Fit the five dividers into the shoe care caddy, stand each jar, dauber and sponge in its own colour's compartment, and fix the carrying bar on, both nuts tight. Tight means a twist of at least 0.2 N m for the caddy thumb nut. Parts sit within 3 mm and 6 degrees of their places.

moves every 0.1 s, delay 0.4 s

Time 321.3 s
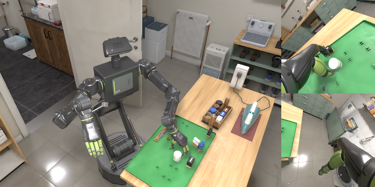C540 R448722422500600500543500410096t515488623i521606624m504606625r487607622l472604602e390726471 L559785461499600501418499557058t515490625i524417625m506416625r490460566l479461560e556744551

hold
hold
hold
L502510502
L503521502t500495500i500506500m500506500
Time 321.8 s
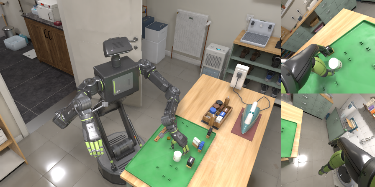C540 R448722421500600500543500410096t515488623i521606624m504606625r487607622l472604602e390726471 L559786461499600501418499557058t515490625i524417625m506416625r490460566l479461560e556744551

L502523502499500499500t500489500i500512500m500512500
L501520502t500489500i500511500m500512500
L501512502t500498500i500501500m500501500
Lt501493498i500500499m500499499r500500498l500500499
Lt502486497i499504499m500501499r500500497l501500497
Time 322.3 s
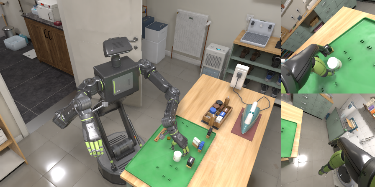C540 R448722422500600500543500410096t515488623i521606624m504606625r487607622l472604602e390726471 L560792461500600501418499557053t515487625i524420626m506419625r490460566l479461560e556748552

Lt502484497i499507499m500505499r500500497
Lt502483497i499511498m500508498r500500497l501499497
Lr500500497
Lr500500497l500500498
L500499501i499510499r500500497l500500498
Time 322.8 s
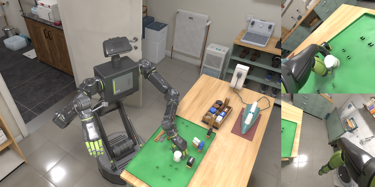C540 R448722422500600500543500410096t515488623i521606624m504606625r487607622l472604602e390726471 L560796461500600500418500557042t515482624i524424625m506425625r490460564l479461558e555750552

Ll500500498
Lr500499497l500499498
L500497502
L502484504
L505469507r500499499l500499498
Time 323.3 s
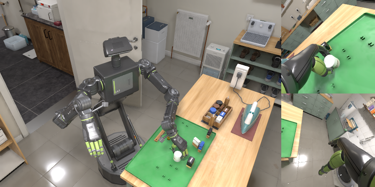C540 R448722422500600500543500410096t515488623i521606624m504606625r487607622l472604602e390726471 L560796461500600500418500557041t515482624i524425625m506426624r490460560l479460554e555750552

L512460517e517482510
L520460527500501500500e524483518
L527467534m500505499r499499499e527489527
L531476539e527494532
L533483541500501501500e527495538
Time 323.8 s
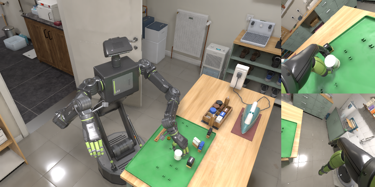C540 R448722421500600500543500410096t515488623i521606624m504606625r487607622l472604602e390726471 L561790462500600500418500557040t515481624i524425626m506427624r490459557l478459552e557747553

L533488542
L533490543500501500500
L533492543501502500500
L533491543
L533491543500501500500
